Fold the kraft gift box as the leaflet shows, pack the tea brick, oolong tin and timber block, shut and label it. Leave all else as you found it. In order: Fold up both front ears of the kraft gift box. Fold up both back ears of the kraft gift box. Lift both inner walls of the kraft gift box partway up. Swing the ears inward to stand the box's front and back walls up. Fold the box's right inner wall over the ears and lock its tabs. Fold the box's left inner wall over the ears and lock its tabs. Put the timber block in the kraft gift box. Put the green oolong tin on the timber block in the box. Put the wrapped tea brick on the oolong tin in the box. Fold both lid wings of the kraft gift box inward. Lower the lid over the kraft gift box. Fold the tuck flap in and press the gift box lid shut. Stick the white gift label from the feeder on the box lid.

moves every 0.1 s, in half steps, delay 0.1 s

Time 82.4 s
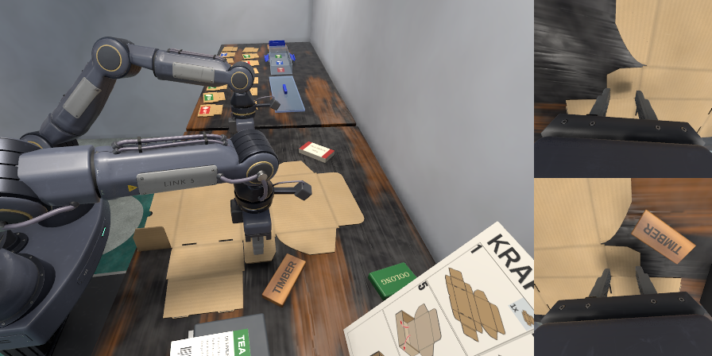C538 R493623346498599516511516402045e420553310 L482623433502599484511484402045e403551443

R497536503525500503500 L499538497475500497500
R496516518520500503500 L501516481479500499500
R496486522521500501500 L500486477477500498500
R495460519525500503500 L500462477474500497500
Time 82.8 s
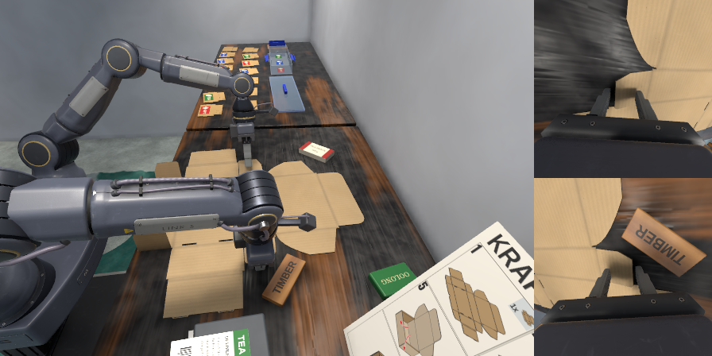C538 R492629348496594533511533406045e421556305 L482629432504594467511467406045e404554449

R495448524525500503500 L500448477476500495500
R494450532523500502500 L501448468480500497500
R492458544515500501500 L501458456485500499500
R492472557 L504474442
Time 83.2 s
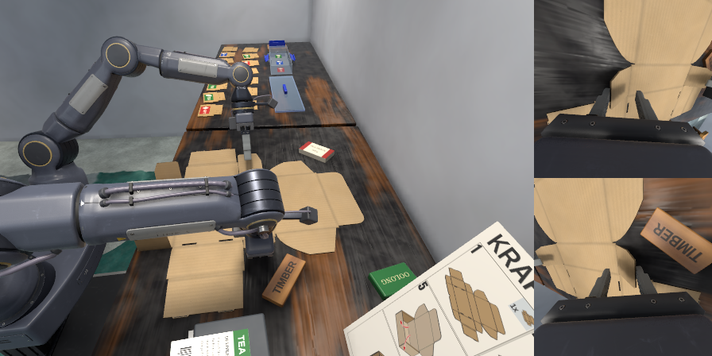C538 R492619353495587548510549413045e420556303 L483619426506588452510452413045e402553451

R489488569502500501500 L507488430
R489504570 L507504428
R489518569 L506518432
R492530557 L504530444
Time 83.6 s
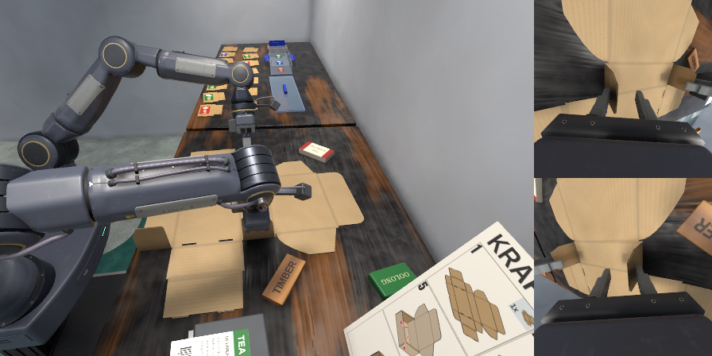C538 R490617368494587550510550414045e422556310 L485618411506587451510451414045e405553445

R494538540 L502538460
R495542524 L501542475
R498532512 L500532487
hold
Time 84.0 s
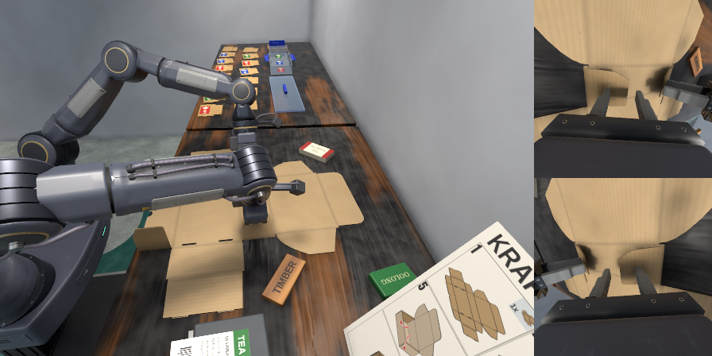C538 R489625376494587550510550414045e424558312 L486626403506587451510450414045e407555443

L498506499
hold
hold
R498478499492498499500 L499480497508500501500
R498440495477500498500 L499442497521500501500
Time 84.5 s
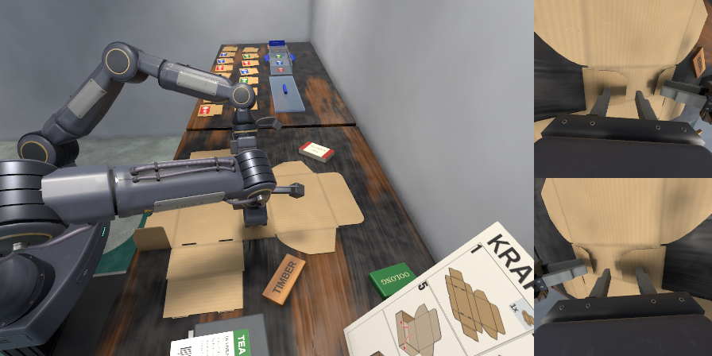C538 R489626376494587549510549413045e423557314 L486626403506587452511451413045e407555441

R496416488470500495500 L493416506529500502500
R491420478468500494500 L486420520533500504500
R483450455472500496500 L474450542528500504500
R471488428479500499500 L457486565520500503500
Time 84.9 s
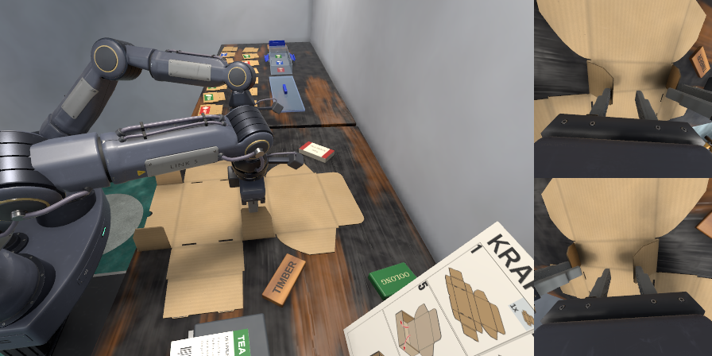C538 R488610372497596529511529405045e418550320 L484611406503596471511471405045e403548434

R464512412485500499500 L446512578515500501500
R463520410488500498500 L443520579513500500500
R462522411487500500500 L444522577515500501500
R463522410485500499500e467480458 L443522579514500503500
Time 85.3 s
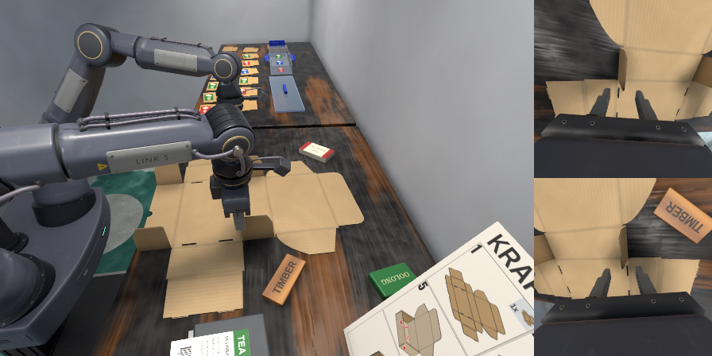C538 R481613354498598518512518402045e409543311 L472613422502598483512482402045e393541441

R463522410485500499500 L442522581514500503500
R463522410485500499500 L442520581513500500500
R463522410487500500500 L445520580513500500500
R463522410488500498500 L444522582514500503500
